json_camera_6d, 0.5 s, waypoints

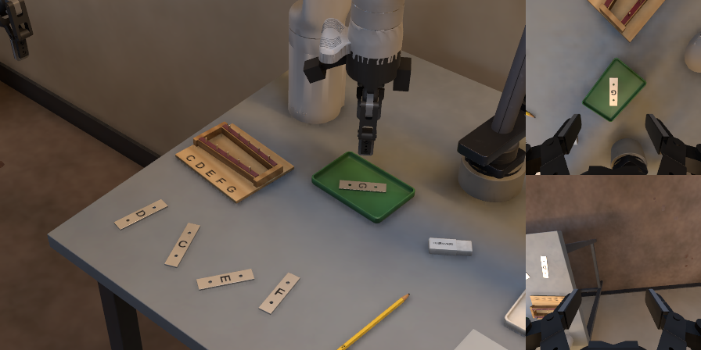R -390 -205 1323, 1 76 66, -68 -47 56, 85. L 155 -70 1302, 1 75 66, 13 -65 75, 85. Camera 925, -1 -76 -66
{"right": {"position": [-0.390, -0.205, 1.323], "rotation": [-0.729, 0.457, -0.511, -0.685, -0.470, 0.557], "gripper": 0.085}, "left": {"position": [0.155, -0.070, 1.302], "rotation": [-0.991, -0.078, 0.107, 0.132, -0.652, 0.746], "gripper": 0.085}}

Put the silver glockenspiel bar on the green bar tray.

{"right": {"position": [-0.390, -0.205, 1.323], "rotation": [-0.728, 0.457, -0.511, -0.685, -0.470, 0.557], "gripper": 0.085}, "left": {"position": [0.156, -0.075, 1.298], "rotation": [-0.991, -0.074, 0.110, 0.132, -0.651, 0.747], "gripper": 0.085}}
